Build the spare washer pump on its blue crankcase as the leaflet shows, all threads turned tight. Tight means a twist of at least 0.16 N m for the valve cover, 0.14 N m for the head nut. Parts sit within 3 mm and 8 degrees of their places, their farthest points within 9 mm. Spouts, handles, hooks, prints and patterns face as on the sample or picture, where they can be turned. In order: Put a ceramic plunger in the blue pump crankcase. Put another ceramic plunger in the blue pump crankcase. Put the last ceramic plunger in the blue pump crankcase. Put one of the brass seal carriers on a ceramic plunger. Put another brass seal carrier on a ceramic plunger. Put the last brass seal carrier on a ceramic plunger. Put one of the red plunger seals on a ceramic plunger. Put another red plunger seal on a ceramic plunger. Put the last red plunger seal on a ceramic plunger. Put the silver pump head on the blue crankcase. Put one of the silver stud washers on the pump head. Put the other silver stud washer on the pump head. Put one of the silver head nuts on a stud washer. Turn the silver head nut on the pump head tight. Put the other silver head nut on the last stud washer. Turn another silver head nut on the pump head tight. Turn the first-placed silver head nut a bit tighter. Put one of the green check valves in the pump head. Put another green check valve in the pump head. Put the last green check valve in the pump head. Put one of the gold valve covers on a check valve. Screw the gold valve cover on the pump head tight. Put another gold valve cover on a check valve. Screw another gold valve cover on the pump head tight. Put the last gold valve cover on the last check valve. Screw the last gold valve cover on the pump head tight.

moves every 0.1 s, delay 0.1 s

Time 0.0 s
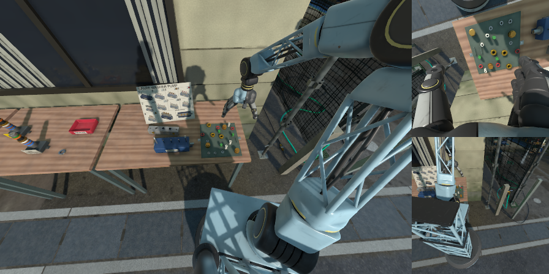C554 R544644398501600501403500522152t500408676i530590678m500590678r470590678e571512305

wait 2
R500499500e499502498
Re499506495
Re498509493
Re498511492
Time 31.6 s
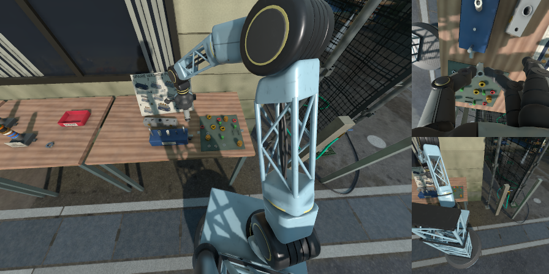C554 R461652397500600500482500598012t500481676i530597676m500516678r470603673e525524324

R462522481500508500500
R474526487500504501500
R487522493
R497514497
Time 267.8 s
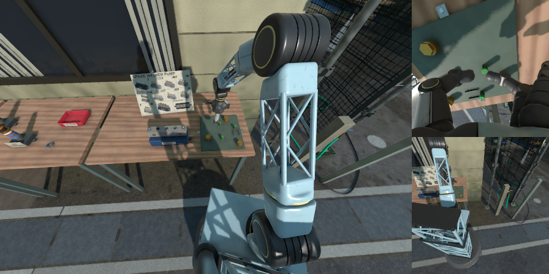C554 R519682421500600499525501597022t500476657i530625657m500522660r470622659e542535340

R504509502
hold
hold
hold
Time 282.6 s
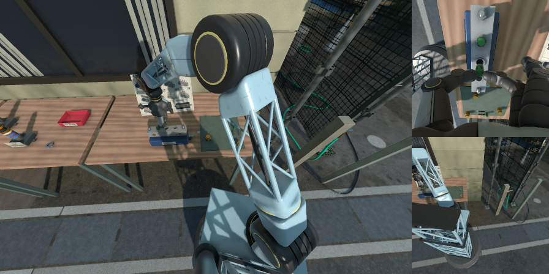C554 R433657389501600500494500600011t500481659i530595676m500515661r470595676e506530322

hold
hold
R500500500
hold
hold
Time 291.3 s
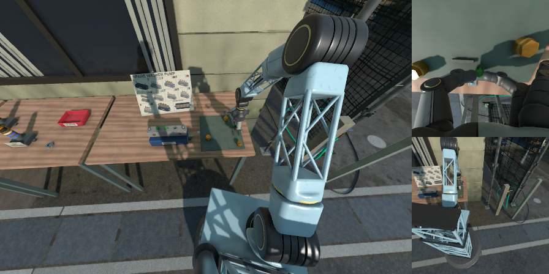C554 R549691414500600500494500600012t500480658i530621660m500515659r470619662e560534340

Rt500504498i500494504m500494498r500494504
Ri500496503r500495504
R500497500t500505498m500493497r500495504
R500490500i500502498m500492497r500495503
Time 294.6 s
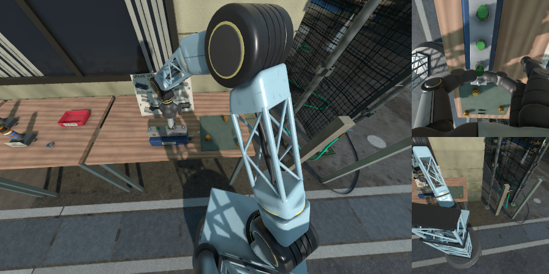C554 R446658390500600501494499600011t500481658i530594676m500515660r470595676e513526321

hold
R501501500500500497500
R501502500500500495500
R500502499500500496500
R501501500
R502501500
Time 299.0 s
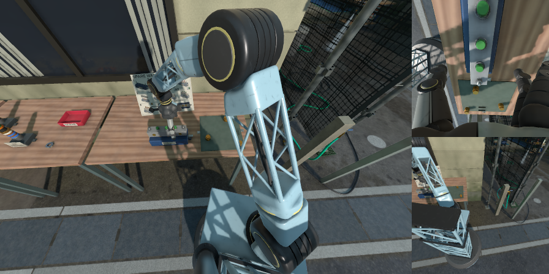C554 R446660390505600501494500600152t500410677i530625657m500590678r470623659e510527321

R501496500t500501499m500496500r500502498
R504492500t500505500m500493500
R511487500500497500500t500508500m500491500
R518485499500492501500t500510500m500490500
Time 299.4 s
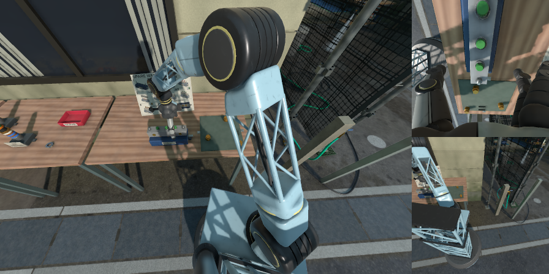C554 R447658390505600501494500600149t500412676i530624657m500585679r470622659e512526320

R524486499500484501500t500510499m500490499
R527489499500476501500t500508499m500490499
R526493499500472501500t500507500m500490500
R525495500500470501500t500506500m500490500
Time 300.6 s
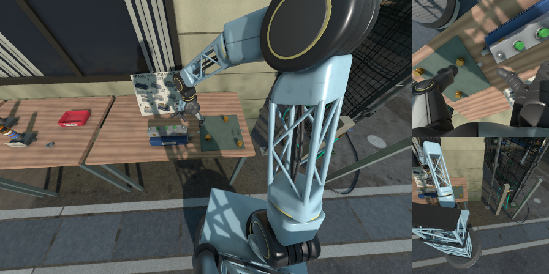C554 R477653390500600503406500535078t500442676i530624657m500543678r470622660e539517317

R523506500499470500500t500509500m500488500
R523508500499471500500t500509500m500489500e523502507
R522510500499471500500t500510500m500495500
R521511499499471500500t500511500m500497500
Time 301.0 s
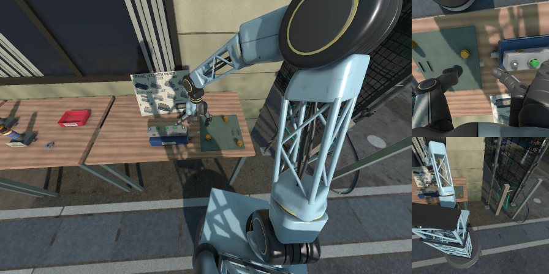C554 R486657390500600502400500494055t500452676i530624657m500531678r470622660e548518320

R519513499499470500500t500512500
R518514499500470500500t500512500
R518517500500471500500t500502499m500497499
R516520499499472500500t500505498i500498502m500489497r500501499
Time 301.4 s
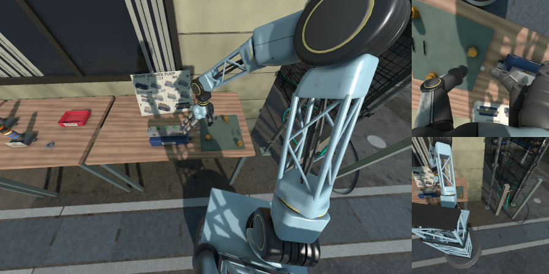C554 R493662389500600501409500458043t500463676i530624657m500530678r470622660e555520323

R513527500499477500500t500503499i500500499m500500501r500503497
R512533500500484500500t500505500m500503501
R508534499500492500500
R503529499500497500500t500501500i500503497m500497499r500503497
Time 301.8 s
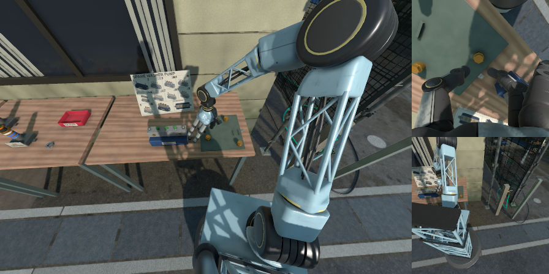C554 R498673389500600500425500433038t500467675i530620661m500528678r470621660e559526331

R501520500t500502500i500503497m500501500r500505496
R500513500i500503497
Ri500503497r500504497
R500502500i500503497r500501499
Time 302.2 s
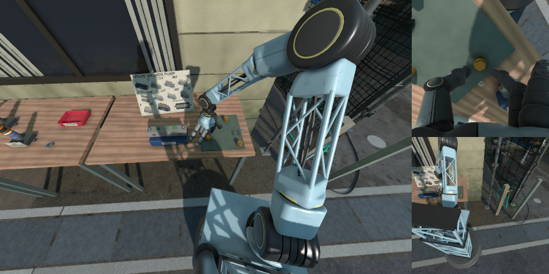C554 R499681389500600500426500432036t500469675i530618663m500528678r470625657e558529335

Ri500503497
hold
hold
Rr500502498
Ri500506495
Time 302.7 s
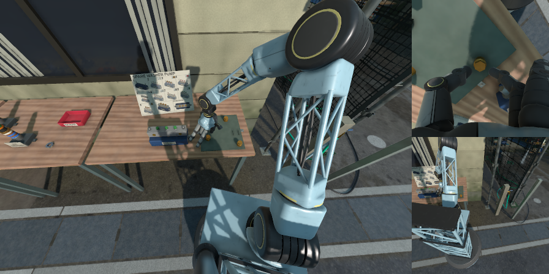C554 R499681389500600500426500433037t500469675i530616664m500529678r470623659e558529335

hold
hold
R500507500i500505496r500503497
R500513501i500505496
R500515501i500505496
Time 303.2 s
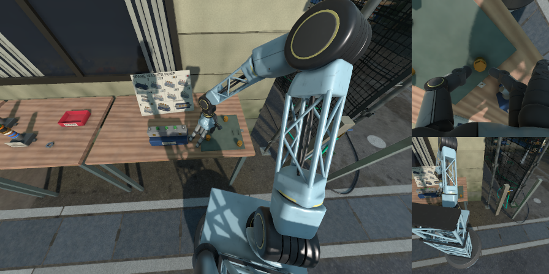C554 R499684390500600500426500433037t500469675i530621661m500529678r470623659e557530336

R500511500i500504496m500499500r500502498
R500508499t500504500m500495500
R500506500
Rm500495500
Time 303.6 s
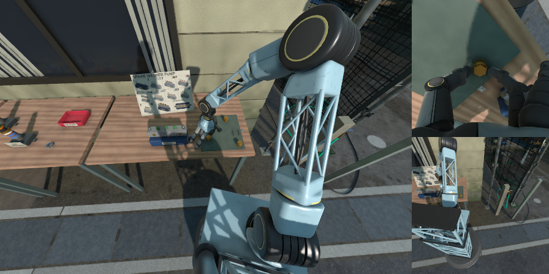C554 R498687390500600500426500433031t500471675i530624657m500525678r470622660e556532338

Rt500504500m500495500
Rt500504500m500495500
Rm500495500
Rt500501500m500496499
Rt500507498i500495504m500488495r500500499
Rt500512496i500493506m500480492r500496503
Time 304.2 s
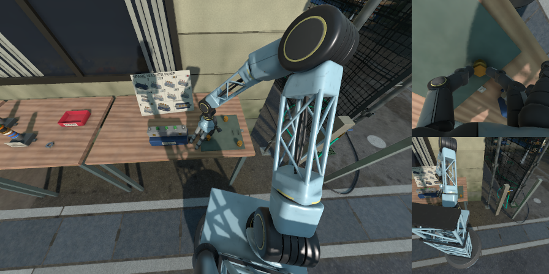C554 R498687390500600500426500433023t500474676i530624658m500521678r470621661e556532338

Rt500515495i500492506m500478491r500493505
Ri500492506m500478491r500494505
R501496500t500515494i500492506r500496503
R500491500i500492505
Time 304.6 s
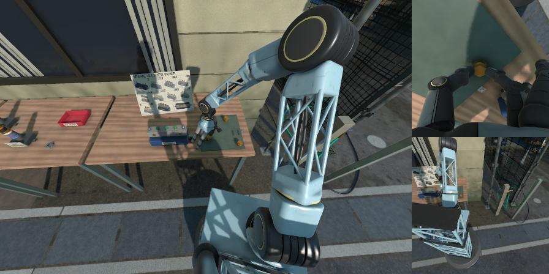C554 R498687390500600500426500433021t500475675i530615664m500520677r470610669e556532338

R497479500500499500500i500492505r500498501
R493467500500497500500i500492505
R487458500501489500500t500514495i500492505r500499501
R481458500500477500500i500492504r500496502
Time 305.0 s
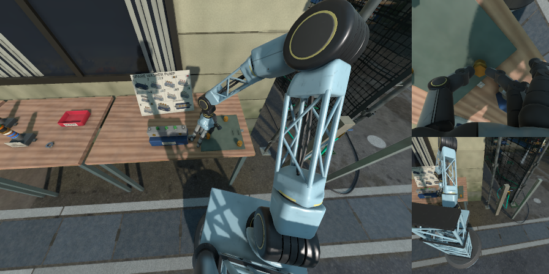C554 R497678390500600500428500430021t500476675i530605671m500520677r470608670e558527332

R476463501500468500500i500491504
R473469501500463500500
R471472500500462501500i500496502r500496502
R469474500499462501500r500495503
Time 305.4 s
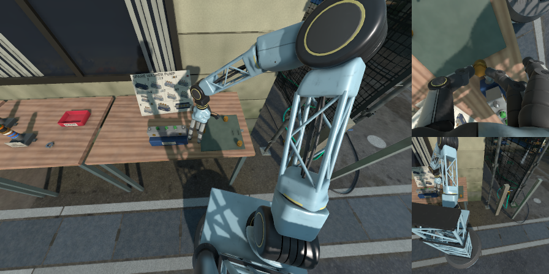C554 R485662390500600500472500404021t500476675i530595675m500520677r470603672e560526331

R468477501500462500500
R466480501500462500500
R464482499500462500500
R464483500500462501500
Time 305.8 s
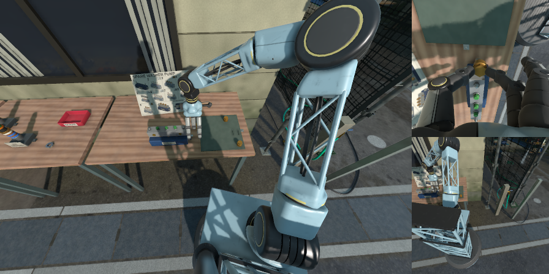C554 R474654390500600500519500402021t500476675i530595676m500520677r470599675e560531337

R463486500500461501500
R462488500500462501500
R461493501500465500500
R459499500501470500500
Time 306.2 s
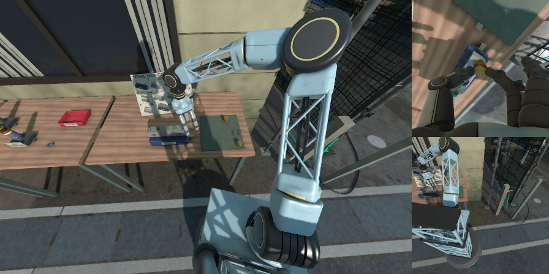C554 R459649390500600500567500426021t500476675i530595676m500520677r470599675e555539345

R466505500501479501500
R479509499500490501500
R492508500
R498505500500500500500
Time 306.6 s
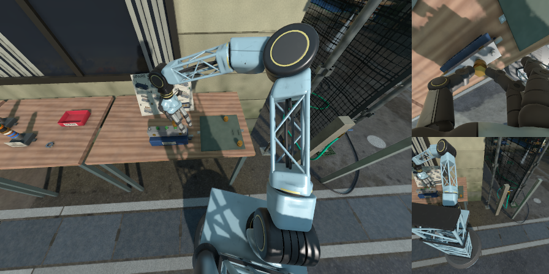C554 R447651390500600500583500445021t500476675i530595676m500520677r470599675e549545350

R499501500
hold
hold
hold
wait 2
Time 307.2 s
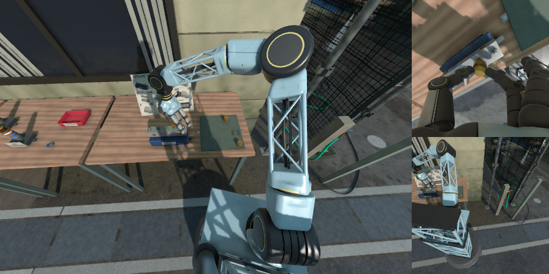C554 R446652390500600500583500444021t500476675i530595676m500520677r470599675e548545350

R501503500
R501507501
R501509501
R501508500
R501507499
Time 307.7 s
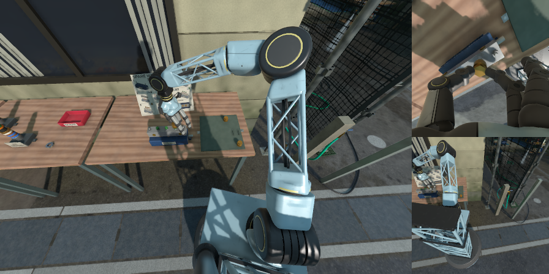C554 R447655390500600500583500444021t500476675i530595676m500520677r470599675e548546351

R501506500
R500505500
R500504500
hold
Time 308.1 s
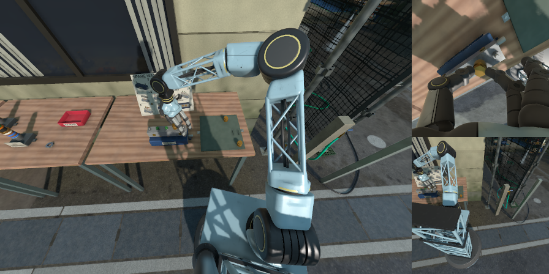C554 R447657390500600500583500444021t500476675i530595676m500520677r470599675e548547351

hold
R501500501
hold
hold
R501500501500519500500
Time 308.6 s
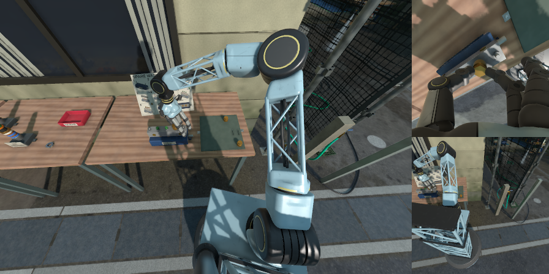C554 R447657390500600500582500443021t500476675i530595676m500520677r470599675e548547352

R500500501500538500500e492489490
R500500500500548500500
R500500501500550499500
R501500501500551499500
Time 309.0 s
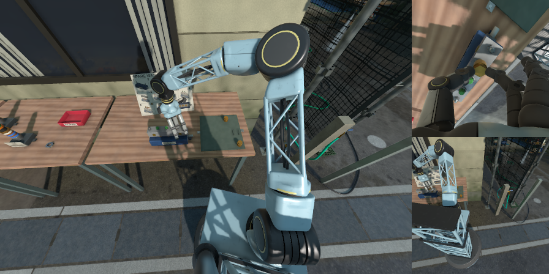C554 R446657390500600500539500408021t500476675i530595676m500520678r470599675e543541347

R500500501500551499500
R501500501500551500500
R501500501500551500500
R501500501500551499500
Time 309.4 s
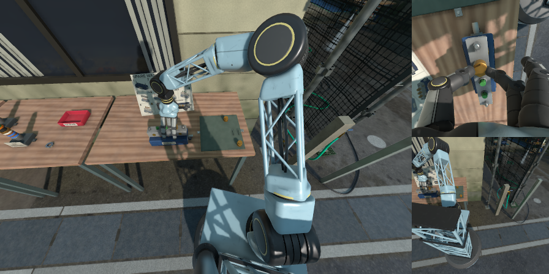C554 R446657390499600500462500408021t500476675i530595676m500520678r470599675e537535340

R501500501500551499500
R501500501500551500500
R501500501500551500500
R501500501500551500500
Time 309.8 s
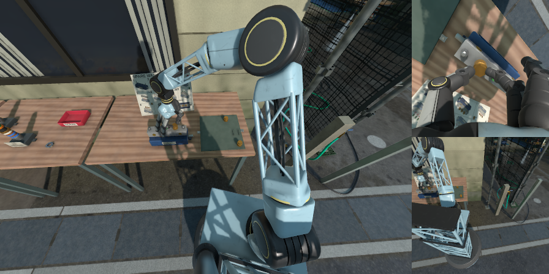C554 R446657390499600500415500447021t500476675i530595676m500521678r470599675e530531334

R501500501500551499500
R501500501500551499500
R501500501500551500500
R501500501500551500500
